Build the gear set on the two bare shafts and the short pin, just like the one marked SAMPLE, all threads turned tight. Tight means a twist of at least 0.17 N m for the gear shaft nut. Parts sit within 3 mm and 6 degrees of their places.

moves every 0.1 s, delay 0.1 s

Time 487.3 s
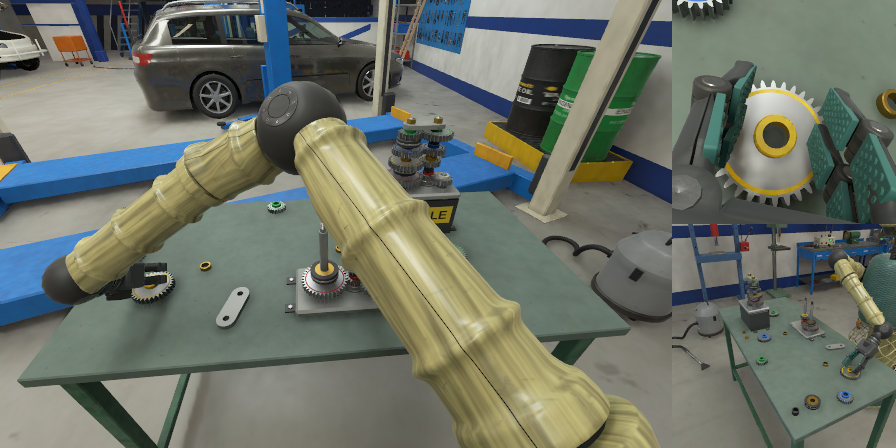C536 R382633386493567574600500509051e488532346 E489535

hold
hold
R500500500500500500471
hold
hold
hold
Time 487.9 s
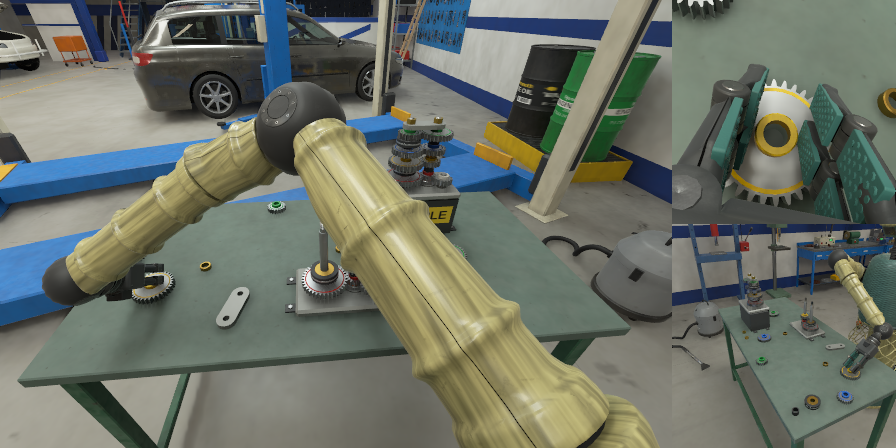C536 R382633386493567574600500509033e488532346 E489535

R500499500
R500494500
R501487500
R506475500e511485499
R514467499e518479500
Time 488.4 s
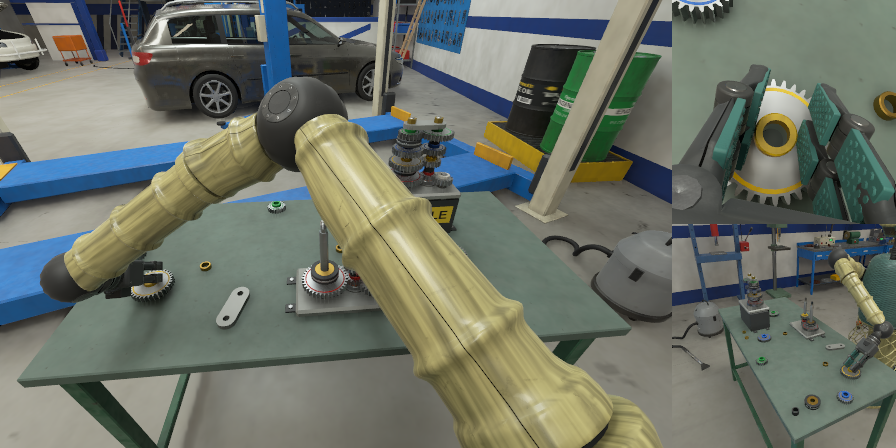C536 R383631386493567574600500509032e489530346 E489535

R525466498e527474502
R535471497e534472503
R546471498e542470503
R554468498e549467502
R557466498e554467500
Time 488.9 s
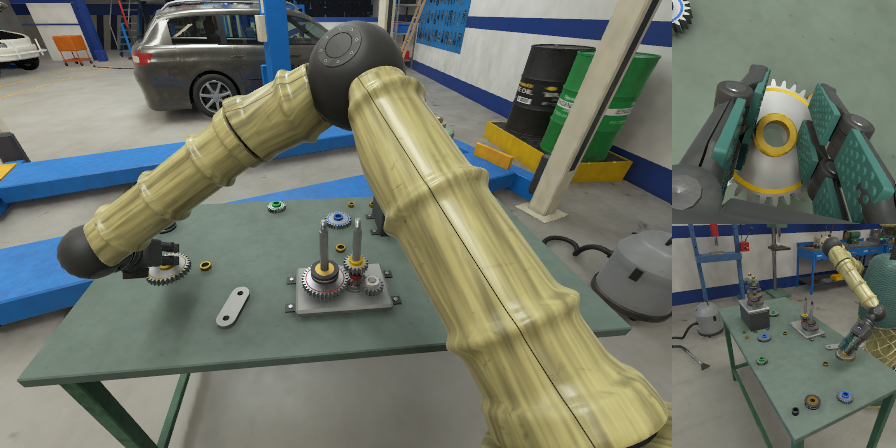C536 R401615385493567574600500509032e505517347 E489535

R557466497e555470498
R557467497e557471495
R558467498e558473492
R558467498e559475489
R557467498e561478487
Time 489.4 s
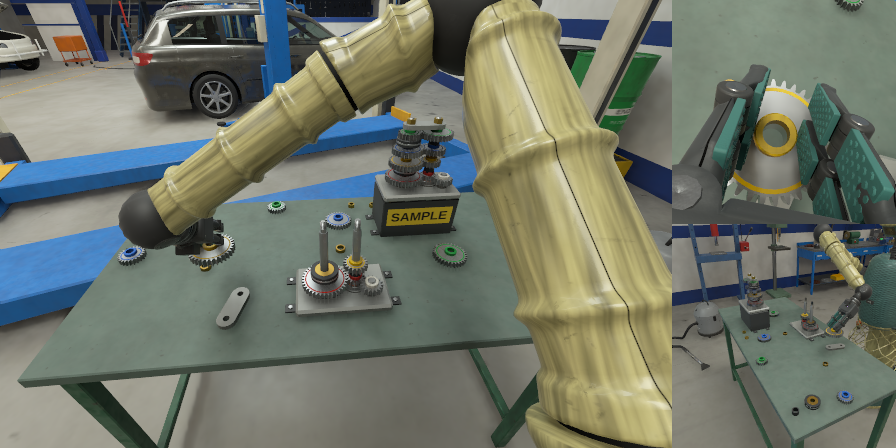C536 R432599384493567574600500509032e536501346 E489535

R557466497e563480484
R557467497e563484482
R557468497e563487479
R557470498e564491478
R557473497e564495476
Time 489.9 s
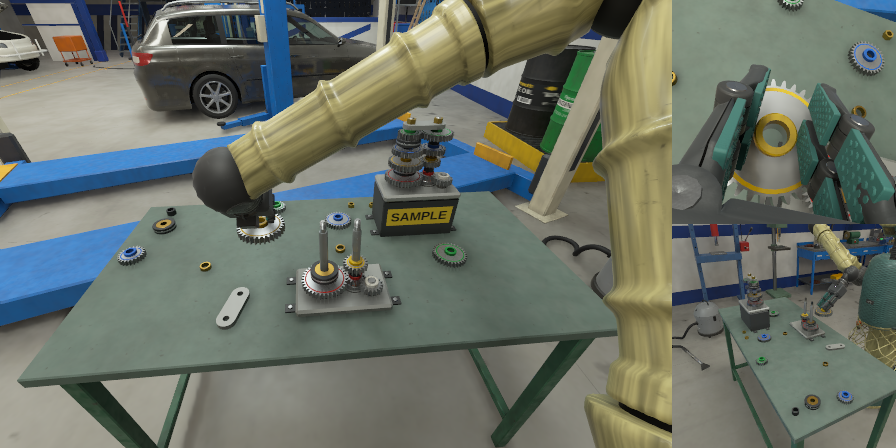C536 R462583383493567574600500509032e570491337 E489535

R556477497e563500476
R551484497e555505478
R543491498e546507482
R530496498e531506487
R517498498e518504493
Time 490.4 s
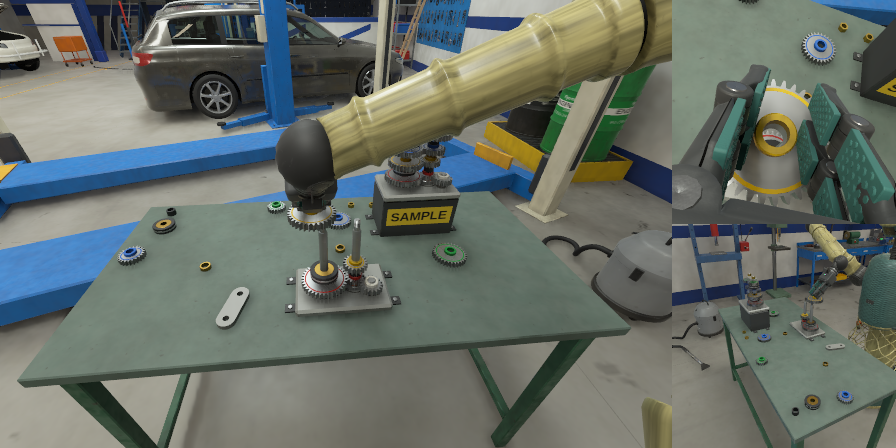C536 R489575382493567574600501509032e602492326 E489535

R507499499
hold
hold
hold
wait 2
R501501501
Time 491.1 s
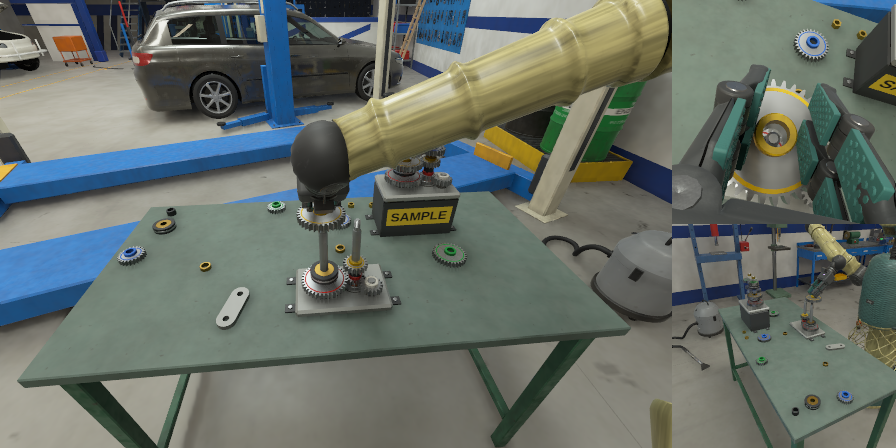C536 R492576382493567574600500509032e607494324 E489535

R502506503
R502511502
R500515500
R499516499e494506508
R500519498e494509510
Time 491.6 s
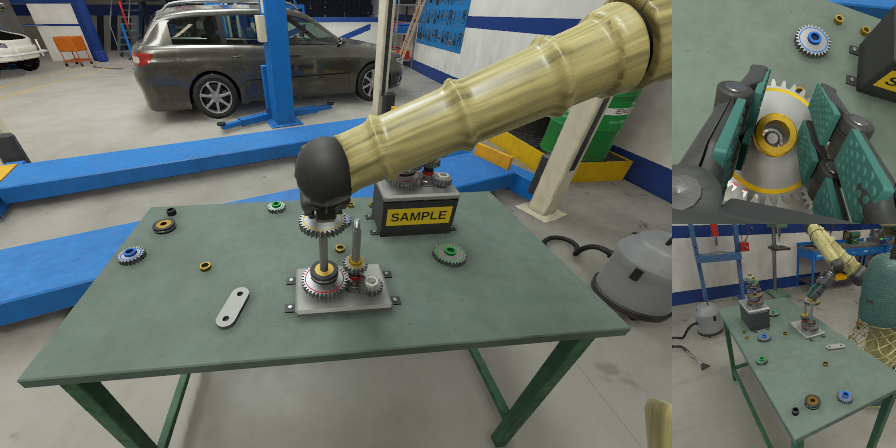C536 R492582383493567574600500509032e606495327 E489535

R501527499e492512514
R500535498500500500500e489514519
R500540499e487517521
R500541499e486518521
R500535498e488517518
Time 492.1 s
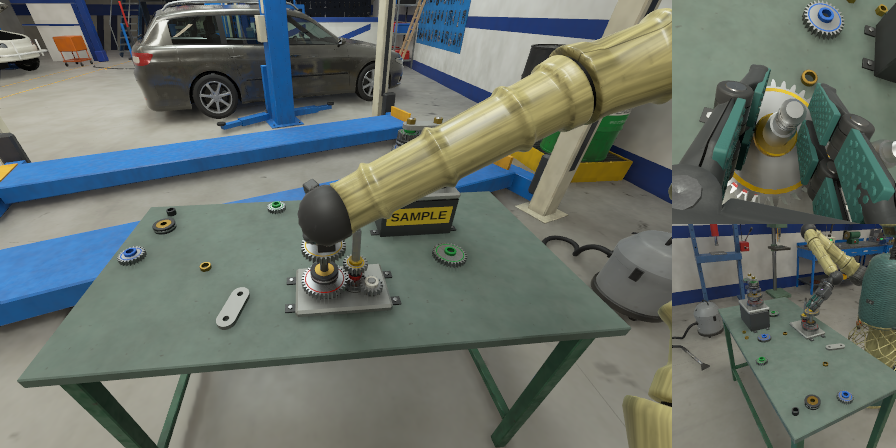C536 R493601383493567574600500509032e602502336 E489535

R500529498e490515515
R500519498e493511510
R500511498
hold
hold
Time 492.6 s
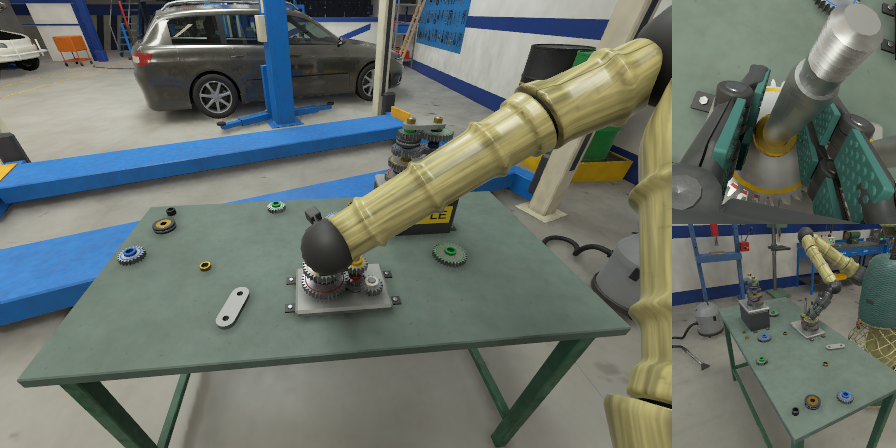C536 R493613383493567574600500509032e597509343 E489535

hold
R500500499500500500512
hold
hold
hold
hold
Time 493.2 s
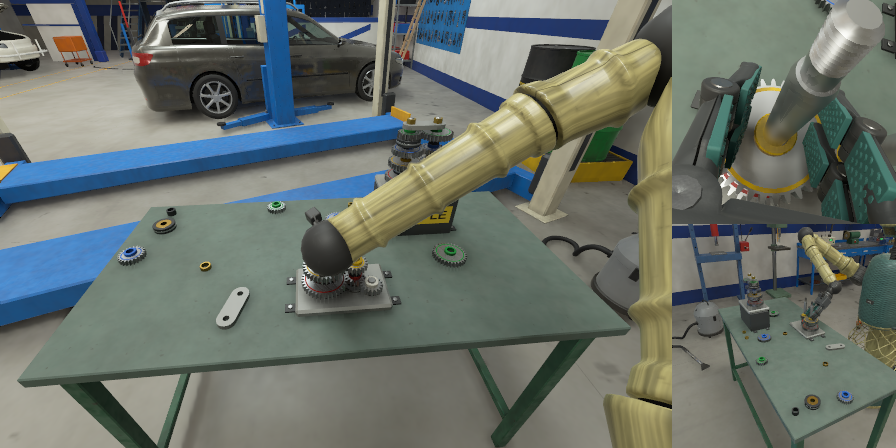C536 R493613383493567574600500509045e597509343 E489535

hold
R500495499500500500504
R500488499
R500477497e506487488
R500466495e509483482
R500456494e512479476
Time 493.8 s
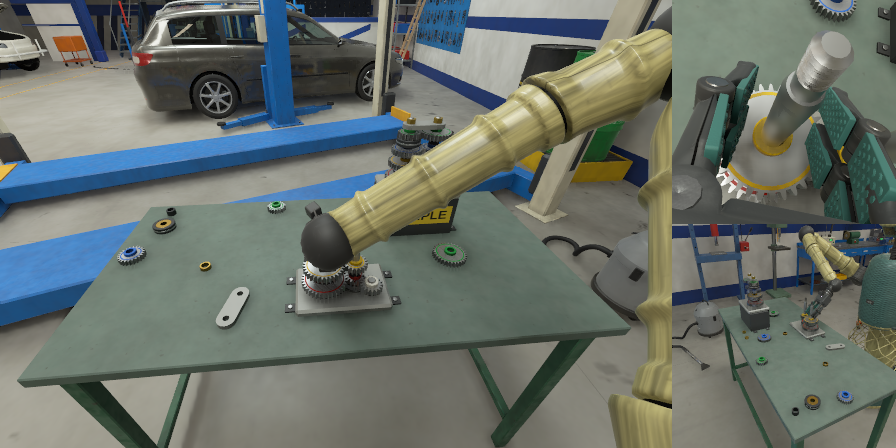C536 R493608382493567574600500509049e598506340 E489535

R500450494e514477472
R500451495e514480473
R501456498500499499500e514484476
R503464507500497499500e518494482
R505472518500494500500
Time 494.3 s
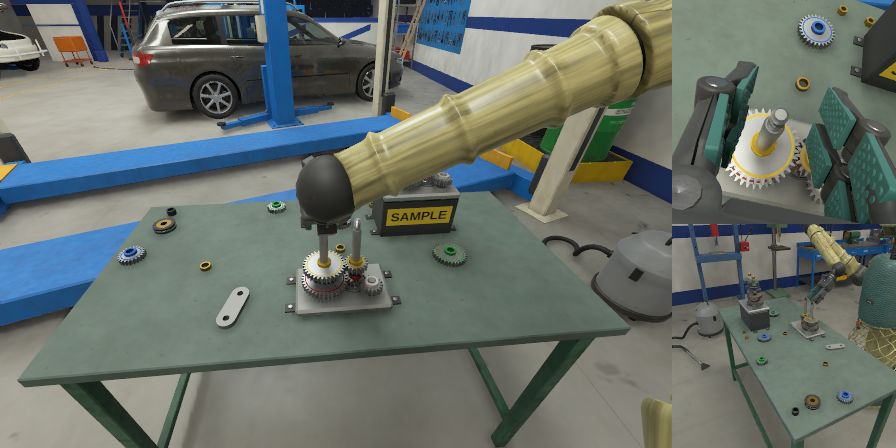C536 R493584380493567574600500510049e606496327 E489535

R506483528500491501500
R507493535500489500500
R508503540500486500500e528527505
R508511543501483500500e529533508
R509523540501482501500e526535509
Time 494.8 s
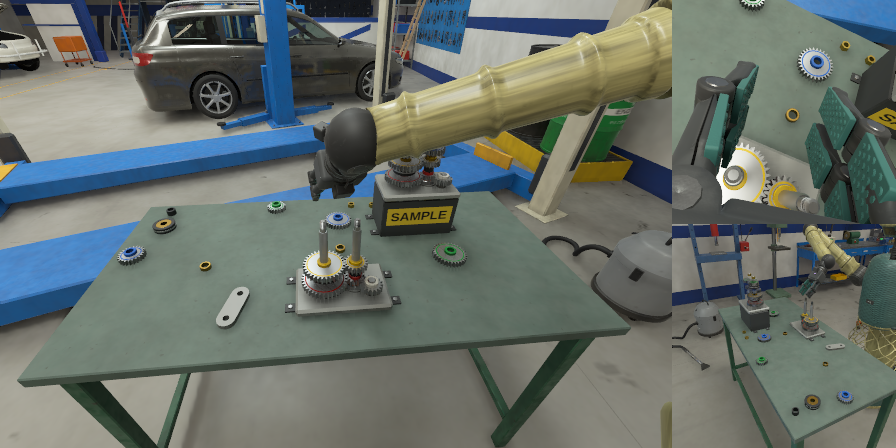C536 R497576395480567571596500527049e619503325 E489535

R507533533500482501500e521535510
R505540527500482501500e517534511
R505545523501483501500e513532512
R504548519501484501500e509529513
R504550517500484500500e505527513
